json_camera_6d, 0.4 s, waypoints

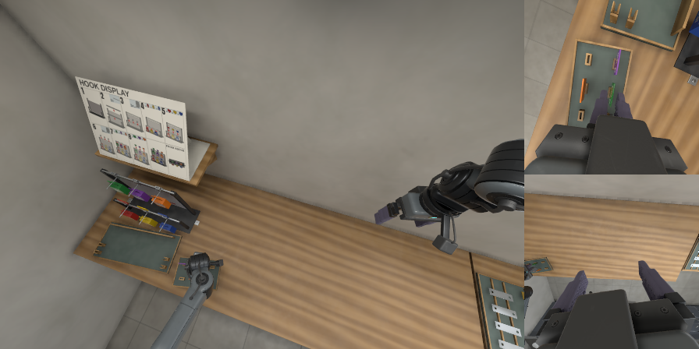R 363 119 526, 0 47 88, 100 6 -3, 94. L -300 414 903, -33 41 85, 10 -88 46, 17. Head 4 62. Camera 1066, 0 -47 -88
{"right": {"position": [0.363, 0.119, 0.526], "rotation": [0.069, -0.880, 0.470, 0.998, 0.060, -0.033], "gripper": 0.094}, "left": {"position": [-0.300, 0.414, 0.903], "rotation": [-0.937, -0.237, -0.255, 0.096, -0.880, 0.464], "gripper": 0.017}, "head": [0.068, 1.081]}

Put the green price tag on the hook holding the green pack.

{"right": {"position": [0.363, 0.119, 0.526], "rotation": [0.070, -0.880, 0.470, 0.998, 0.061, -0.033], "gripper": 0.094}, "left": {"position": [-0.301, 0.427, 0.930], "rotation": [-0.935, -0.235, -0.265, 0.086, -0.877, 0.473], "gripper": 0.017}, "head": [0.067, 1.081]}
